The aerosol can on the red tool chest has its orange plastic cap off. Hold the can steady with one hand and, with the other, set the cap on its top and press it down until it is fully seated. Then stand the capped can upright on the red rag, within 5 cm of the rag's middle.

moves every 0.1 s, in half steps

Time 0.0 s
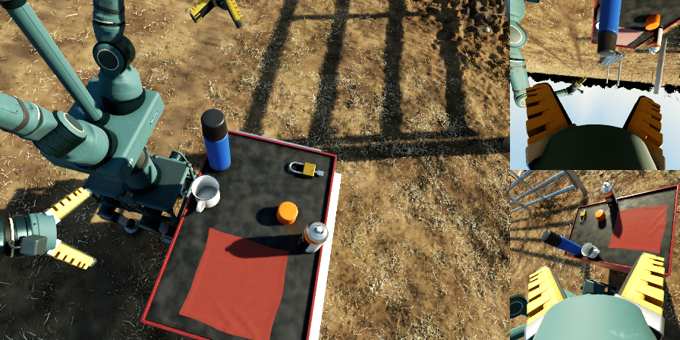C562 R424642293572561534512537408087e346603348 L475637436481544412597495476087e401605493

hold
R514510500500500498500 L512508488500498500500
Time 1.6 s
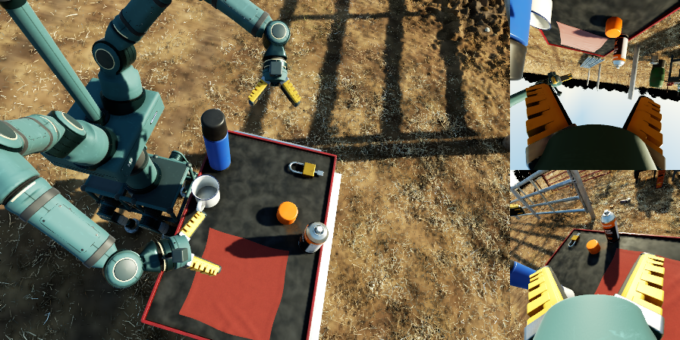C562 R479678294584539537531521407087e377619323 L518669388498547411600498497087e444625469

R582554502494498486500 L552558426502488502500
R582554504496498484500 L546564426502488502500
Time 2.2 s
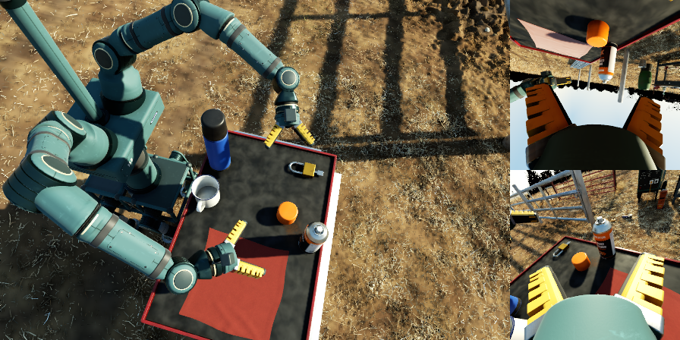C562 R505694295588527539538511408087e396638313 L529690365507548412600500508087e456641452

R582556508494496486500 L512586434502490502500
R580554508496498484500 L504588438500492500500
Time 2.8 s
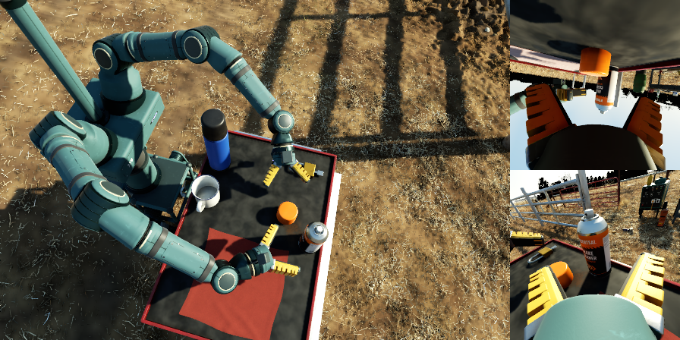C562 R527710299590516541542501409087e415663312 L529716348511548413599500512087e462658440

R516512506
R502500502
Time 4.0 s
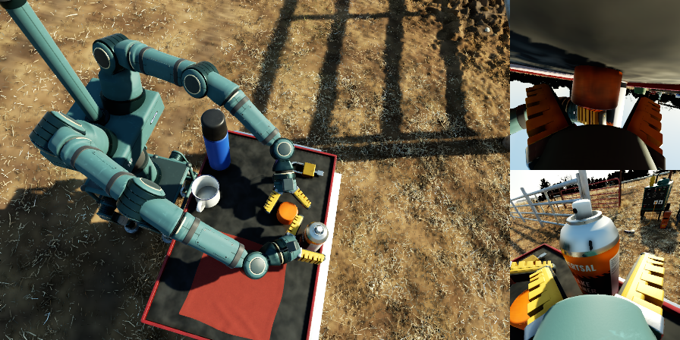C562 R546715308590516542542500409087e430682323 L530727331510549413599500512087e461678423

R522502510 L502512480
R510502506 L500504490
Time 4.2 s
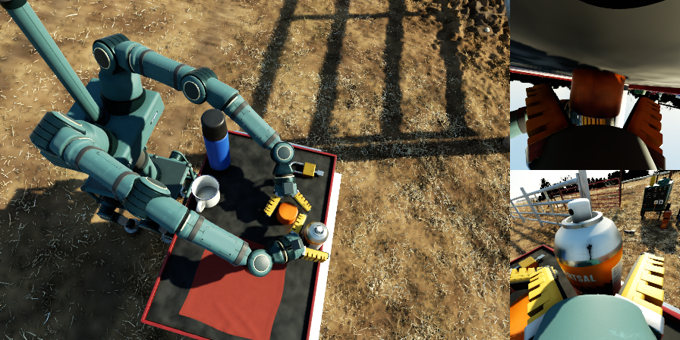C562 R549716309590516542542500409087e432686325 L530728329510549413599500512087e460682420

hold
R500500500500500500460 L500498500500500500469
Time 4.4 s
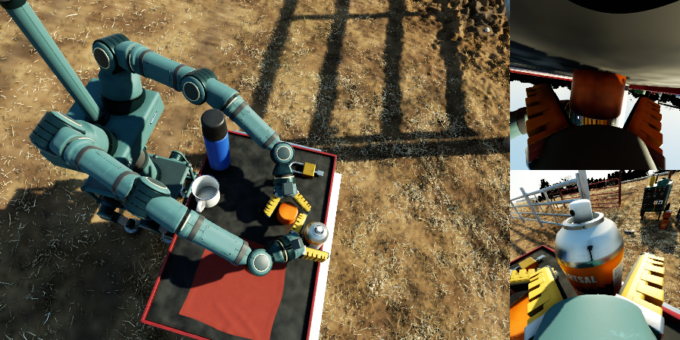C562 R548716309590516542542500409087e432686326 L530728329511548413599500512087e460682420

R500500500500500500460 L502500500
R500500500500500500460
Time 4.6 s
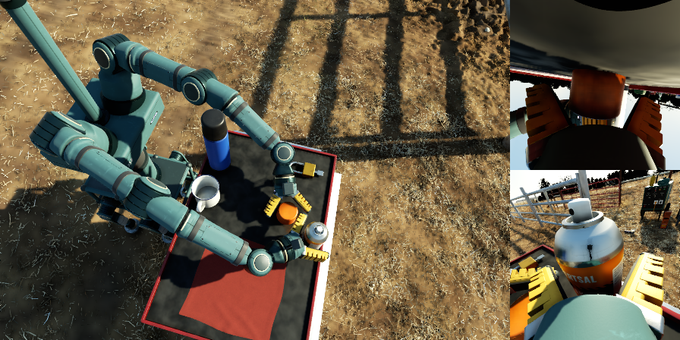C562 R549716309590516542542500409081e432687326 L530728329510549413599500512085e460682420

hold
R500500500500500500460
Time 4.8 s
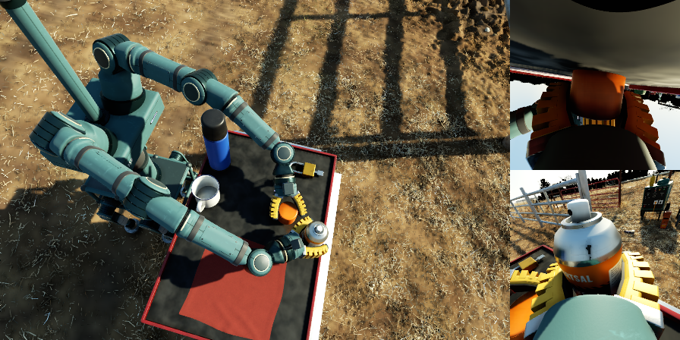C562 R548716309590516542542500409061e432686325 L530728329510549413599500512061e460683420

R500500500500500500490
R500500500498500500490
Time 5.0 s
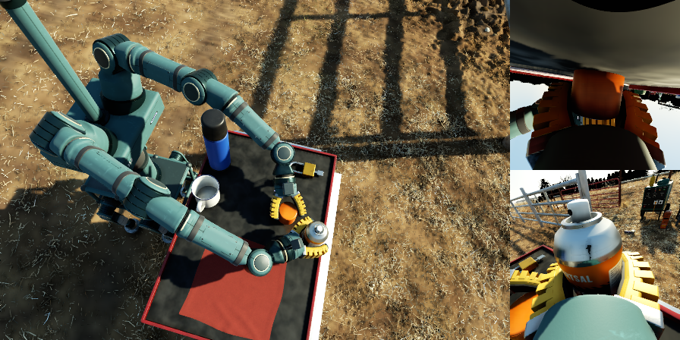C562 R549716309590515542542500409061e432686325 L530728329510549413599500512059e460683420

R500500500498500500490
hold
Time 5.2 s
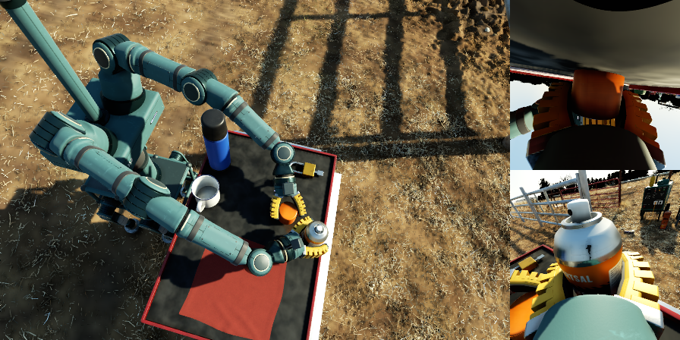C562 R549716309590516542542500409061e432686325 L530728329510549413599500512059e460683420

R500500498500500500500
L500500500500500500492
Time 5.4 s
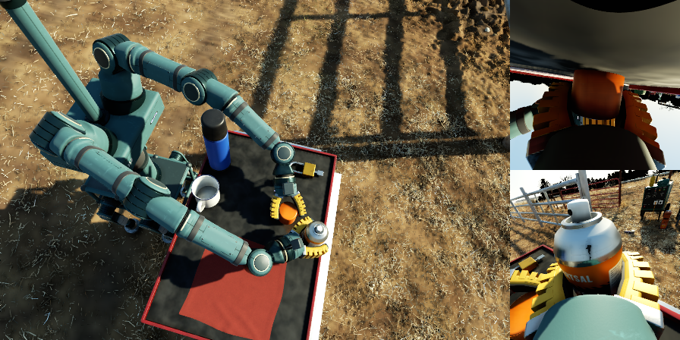C562 R548716309590515542542500409061e432686325 L530728329510549413599500512059e460683420

hold
hold
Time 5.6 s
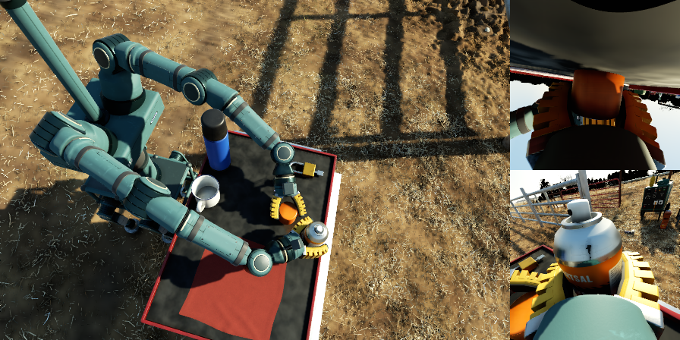C562 R548716309590515542542500409061e432687325 L530728329510549413599500512059e460683420

L500478502
R500496500 L498454504
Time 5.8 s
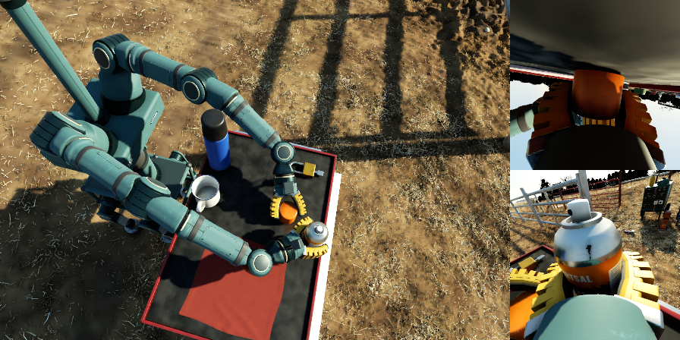C562 R549716309590515542542500409061e432686325 L531725329511548413599500512058e460682420

R492480506500496500500 L494432514
R482460514500488500500 L490428524500500500504
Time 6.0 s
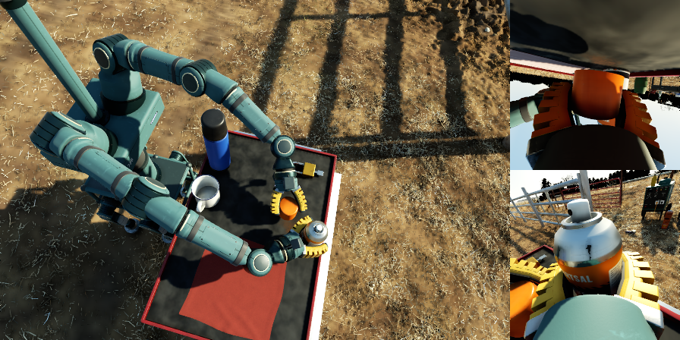C562 R548714309589515543544500410061e431685325 L530718331511548413599500512058e460675422

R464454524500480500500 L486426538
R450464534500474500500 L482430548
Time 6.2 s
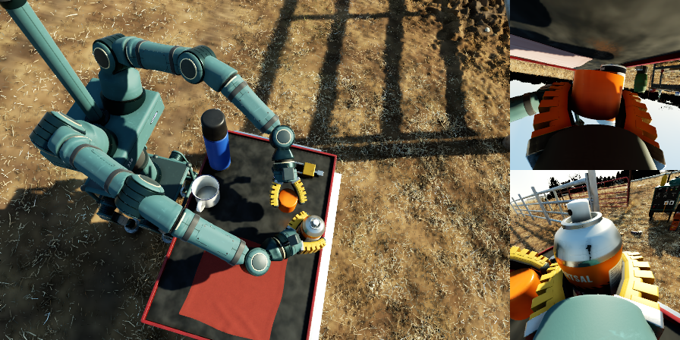C562 R544709312585516550550500414061e430679323 L528711335511548413599500513058e460666426

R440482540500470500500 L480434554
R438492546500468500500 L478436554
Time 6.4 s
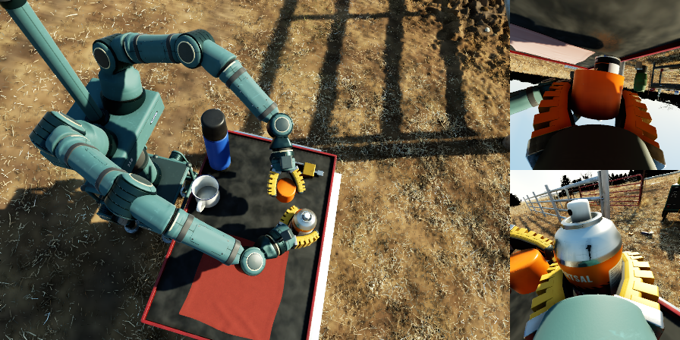C562 R537708317579516559559500420061e427673321 L526704341511548413599500513058e459656433

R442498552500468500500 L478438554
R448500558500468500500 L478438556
